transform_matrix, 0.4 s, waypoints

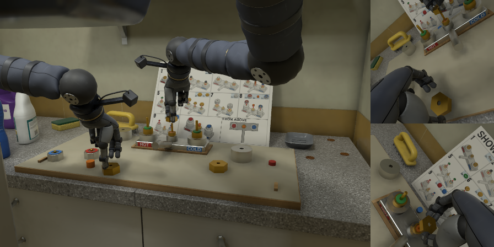R 604 -1 118, -1 0 -100, 93 36 -1, 26, tips 15 26 124, 24 67 125, 6 67 125, -10 42 56, -22 41 51. L 389 102 56, 0 0 -100, -99 -15 0, 54, tips 15 -12 124, 24 -81 125, 6 -81 125, -10 -40 66, -21 -39 59. Camera -262 -254 335, 94 23 -26, 23 -97 -1
right matrix: -0.362 0.932 -0.007 0.604 0.932 0.362 0.003 -0.001 0.005 -0.005 -1.000 0.118; gripper: 0.026; thumb: 0.015 0.026 0.124; index: 0.024 0.067 0.125; middle: 0.006 0.067 0.125; ring: -0.010 0.042 0.056; little: -0.022 0.041 0.051
left matrix: 0.148 -0.989 0.003 0.389 -0.989 -0.148 0.002 0.102 -0.001 -0.003 -1.000 0.056; gripper: 0.054; thumb: 0.015 -0.012 0.124; index: 0.024 -0.081 0.125; middle: 0.006 -0.081 0.125; ring: -0.010 -0.040 0.066; little: -0.021 -0.039 0.059

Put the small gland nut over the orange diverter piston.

right matrix: -0.361 0.932 -0.007 0.605 0.932 0.361 0.004 -0.001 0.006 -0.005 -1.000 0.107; gripper: 0.011; thumb: 0.016 0.042 0.120; index: 0.023 0.058 0.123; middle: 0.006 0.058 0.122; little: -0.021 0.041 0.052
left matrix: 0.148 -0.989 0.003 0.390 -0.989 -0.148 0.002 0.102 -0.001 -0.003 -1.000 0.056; index: 0.024 -0.081 0.124; little: -0.021 -0.039 0.060
